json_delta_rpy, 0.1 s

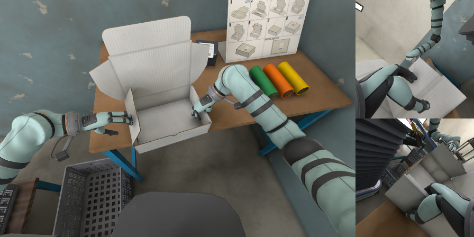R 468 -74 821, 1 -2 -100, -30 95 -2, 3, tips 12 24 104, 19 40 104, 3 41 105. L 367 190 909, 21 -49 -85, -33 78 -53, 55, tips 13 -5 104, 18 -72 106, 4 -74 105. Base. Head 2 50. Camera 141 4 1336, 53 2 -85, 3 -100 0

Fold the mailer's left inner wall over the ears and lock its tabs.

{"right": {"grip": 0.00}, "left": {"position": {"x": 4.9, "y": -6.9, "z": -14.2}, "rotation": {"roll": 1.7, "pitch": 0.6, "yaw": -0.1}, "grip": 0.70}}
